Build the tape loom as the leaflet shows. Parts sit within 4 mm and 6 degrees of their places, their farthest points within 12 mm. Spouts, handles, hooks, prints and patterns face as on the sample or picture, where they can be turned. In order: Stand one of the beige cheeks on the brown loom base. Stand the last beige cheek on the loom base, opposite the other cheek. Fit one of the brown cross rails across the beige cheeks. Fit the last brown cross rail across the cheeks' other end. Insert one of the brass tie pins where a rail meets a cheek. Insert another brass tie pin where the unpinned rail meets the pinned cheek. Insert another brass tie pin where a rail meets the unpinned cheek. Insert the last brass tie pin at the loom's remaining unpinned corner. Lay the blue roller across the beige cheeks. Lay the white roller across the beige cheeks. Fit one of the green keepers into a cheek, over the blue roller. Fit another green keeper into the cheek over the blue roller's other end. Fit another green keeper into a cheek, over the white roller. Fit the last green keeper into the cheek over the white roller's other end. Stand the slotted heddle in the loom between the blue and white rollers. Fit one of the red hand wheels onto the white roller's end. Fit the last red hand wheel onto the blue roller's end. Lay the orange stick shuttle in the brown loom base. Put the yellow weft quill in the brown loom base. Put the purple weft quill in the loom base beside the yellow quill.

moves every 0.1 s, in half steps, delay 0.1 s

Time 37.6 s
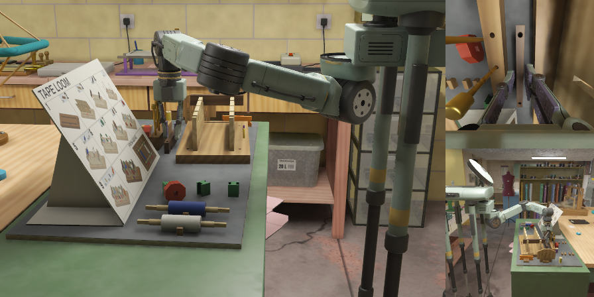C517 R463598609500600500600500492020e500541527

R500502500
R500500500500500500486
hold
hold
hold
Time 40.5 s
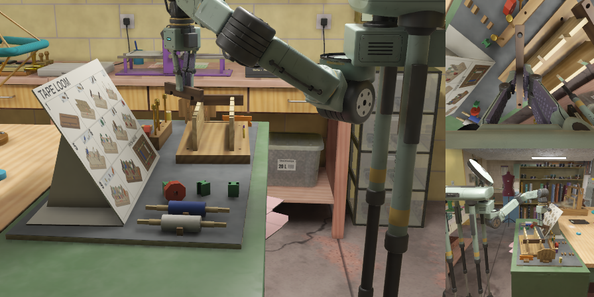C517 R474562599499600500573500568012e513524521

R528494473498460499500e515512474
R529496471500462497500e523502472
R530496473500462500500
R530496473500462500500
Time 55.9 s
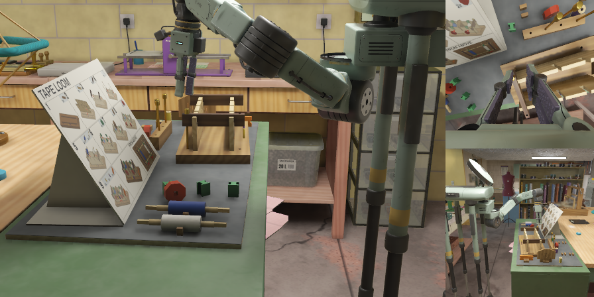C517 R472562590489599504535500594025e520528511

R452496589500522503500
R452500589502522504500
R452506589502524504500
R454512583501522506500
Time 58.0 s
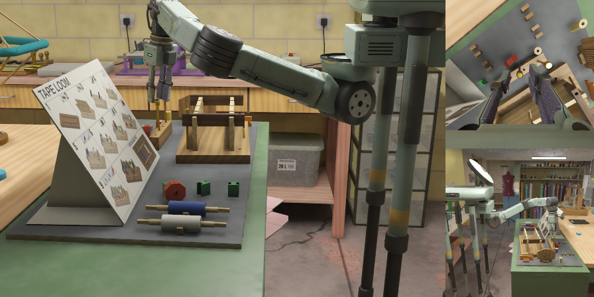C517 R452575625487599509561501579035e497534540

hold
hold
R500500500500500500471
hold
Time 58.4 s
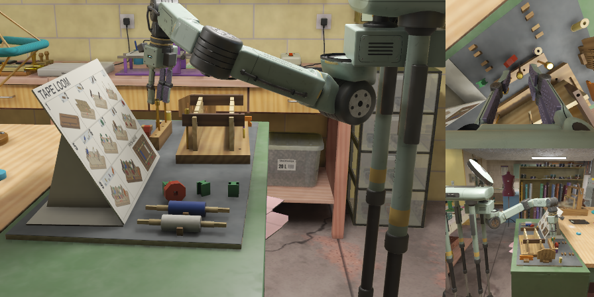C517 R452576625487599508561501579035e497534540

hold
hold
hold
hold
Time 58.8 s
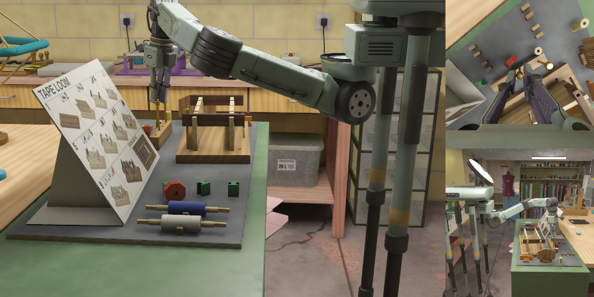C517 R452576625487599508561501579011e497534540

hold
hold
hold
hold
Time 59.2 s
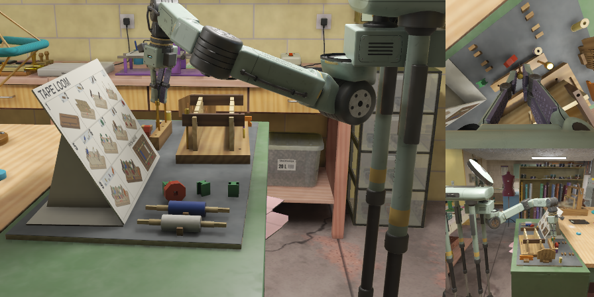C517 R452576625487599508561501579010e497534540

R500492500
R500480500
R500468500
R503456500
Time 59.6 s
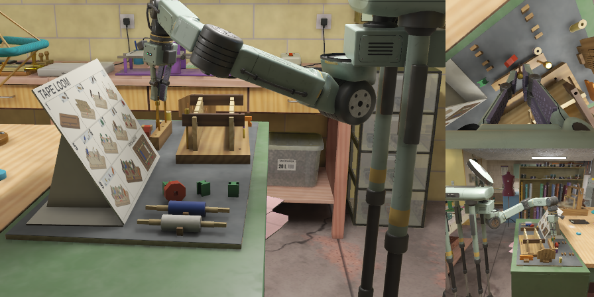C517 R452573625487599508561501579010e497534540

R504446501
R508440503
R518432513498504499500
R538424526497508498500
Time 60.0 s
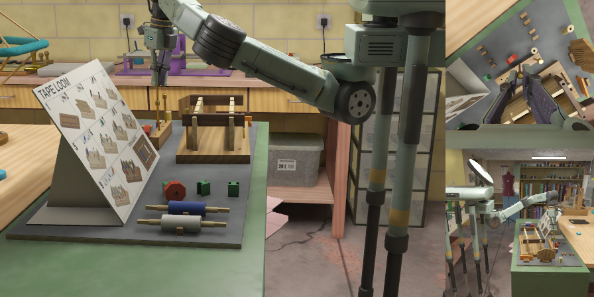C517 R453562626487599509561501579010e498529542

R555424536497512498500
R565428543497512498500
R565440543498510496500
R564448545498510496500
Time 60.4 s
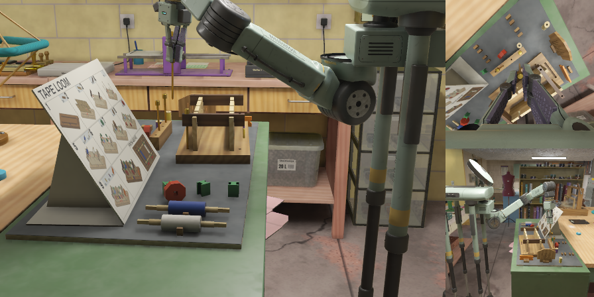C517 R465546634490599507568502574010e501520550

R557464540500510497500e499488534
R549484534e489508529
R533506522500502497500e484520518
R516522512498502499500e488520503
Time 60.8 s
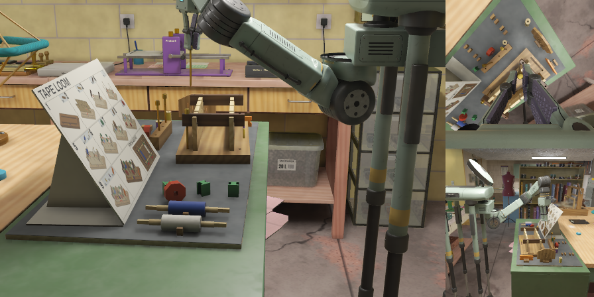C517 R477540642492599507571501570010e501517557

R506524505
R502518501
hold
R500504500
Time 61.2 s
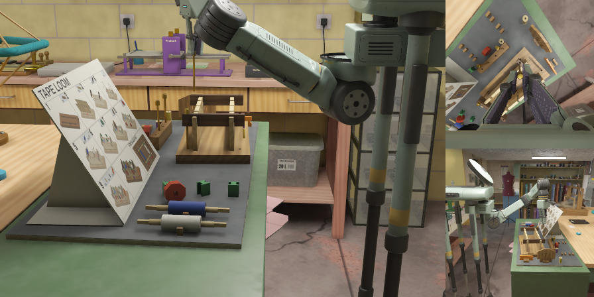C517 R478544643492599507572501569010e499520558

hold
hold
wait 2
R496502499504500498500
R494504498505500496500
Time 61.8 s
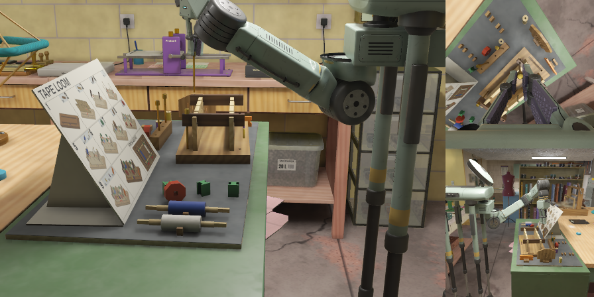C517 R478544643492599507572501569010e499520558

R497506498
R500508500
R500510500
R500514500
